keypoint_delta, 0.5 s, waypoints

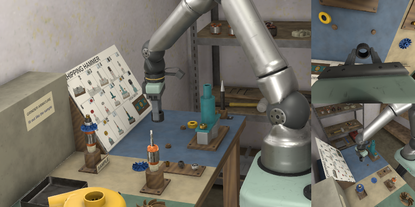R -37 654 1649, -1 100 0, -17 0 -99, 43. Camera 757, -2 35 94, 100 7 0

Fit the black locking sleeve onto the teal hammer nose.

R572408500504500489498500511
